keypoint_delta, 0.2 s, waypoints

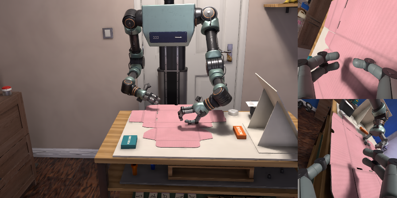R 41 539 1523, 81 33 -48, -18 -64 -74, 66, tips 0 -42 142, 12 41 142, -12 40 142. L 152 553 1295, -76 60 24, 65 67 37, 25, tips 0 19 127, 12 -23 131, -12 -23 131. Base. Camera 592, -1 32 95, 100 3 0

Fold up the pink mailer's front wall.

R496454474505497520510516515t500501499i500500500m500500500 L499509499503503505494492500t500509503i500500500m500500500 B500500500
